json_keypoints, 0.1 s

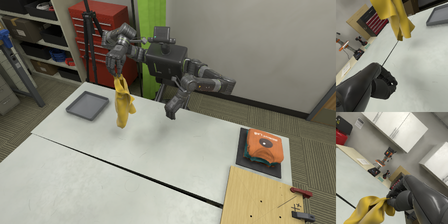R 661 -41 462, 47 3 -88, 88 8 47, 0, tips 13 38 125, 22 47 124, 2 48 126, -13 47 121, -28 49 109. L 583 211 191, -4 0 -100, -85 53 3, 0, tips 14 -44 123, 23 -52 126, 4 -50 125, -13 -51 121, -27 -53 110. Base. Camera 1309 436 1026, -65 -22 -73, -34 94 2
{"right": {"points": [605.0, -45.1, 568.0, 652.5, -41.7, 457.4, 670.0, -40.2, 466.8], "thumb": [12.6, 37.9, 124.9], "index": [21.7, 46.5, 124.4], "middle": [1.9, 48.2, 125.7], "ring": [-13.0, 47.2, 121.2], "little": [-28.0, 48.6, 109.2]}, "left": {"points": [587.4, 211.1, 311.2, 574.2, 216.6, 191.7, 591.2, 205.9, 191.0], "thumb": [14.2, -43.7, 122.6], "index": [22.7, -51.8, 125.8], "middle": [3.5, -49.6, 125.4], "ring": [-12.5, -51.3, 121.1], "little": [-27.3, -52.8, 109.6]}, "base": [0.0, 0.0, 0.000]}

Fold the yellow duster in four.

{"right": {"points": [605.1, -45.4, 567.9, 652.6, -41.9, 457.3, 670.2, -40.3, 466.7], "thumb": [19.3, 71.8, 108.6], "index": [18.4, 30.1, 116.3], "middle": [4.9, 38.7, 120.8], "ring": [-12.9, 47.0, 121.1], "little": [-27.9, 49.4, 109.2]}, "left": {"points": [587.5, 211.1, 311.2, 574.3, 216.6, 191.6, 591.4, 205.9, 190.9], "thumb": [14.2, -45.6, 121.9], "index": [21.4, -49.4, 125.4], "middle": [3.7, -49.0, 125.1], "little": [-27.2, -52.8, 109.6]}}
